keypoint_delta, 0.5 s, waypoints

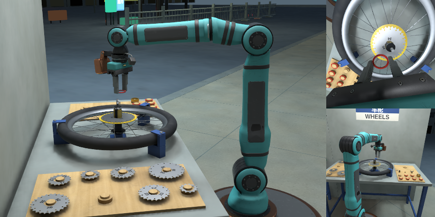R -179 389 1598, 0 100 1, -57 0 -82, 43. Camera 601, 0 28 96, 100 0 0

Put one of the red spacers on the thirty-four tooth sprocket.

R491510458495501492505500506
